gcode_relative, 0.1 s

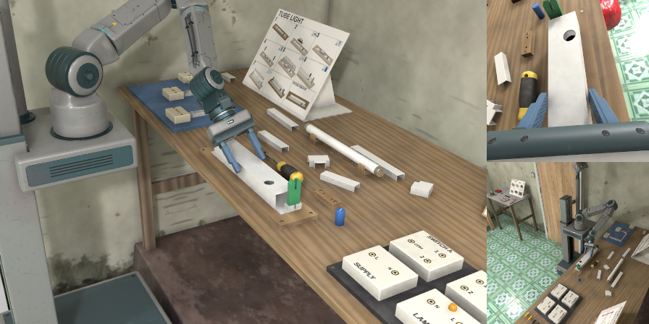R 379 -354 904, 19 -65 -73, -96 2 -26, 61. Base. Camera -259 -1450 1528, 44 78 -44, 87 -49 1

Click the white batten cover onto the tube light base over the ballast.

G91 G1 X-0.1 Y0.1 Z-2.3 A0.0 B0.0 C0.0 S52.1
